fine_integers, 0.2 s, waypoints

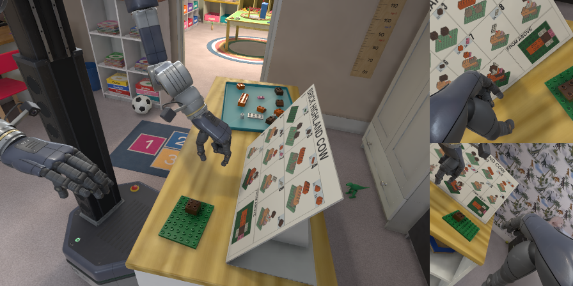R 345 -277 927, 43 8 -90, 85 30 44, 96, tips 15 -12 123, 21 106 124, 4 106 125, -13 107 122, -28 104 102. L 491 6 864, 1 -1 -100, -98 -19 -1, 27, tips 15 -18 124, 15 -76 126, 6 -43 74, -10 -40 66, -22 -39 59. Base. Camera 717 -455 1311, -35 71 -61, 88 48 6
34523,-27694,92731,16230,22671,4655,9600,1495,-1205,12306,2111,10567,12423,395,10635,12532,-1254,10671,12162,-2815,10437,10222,49060,560,86385,24194,-20030,255,2701,1467,-1759,12436,1493,-7572,12568,639,-4347,7410,-1018,-4048,6590,-2155,-3851,5908,0,0,0

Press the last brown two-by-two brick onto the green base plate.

34521,-27755,92702,16225,22666,4636,9600,1492,-1200,12307,2112,10562,12425,393,10631,12533,-1256,10666,12164,-2816,10434,10224,48667,5645,86356,23681,-20688,172,2692,1484,-1768,12437,1470,-7637,12534,639,-4354,7405,-1022,-3995,6605,-2096,-3862,5893,3,-5,-1
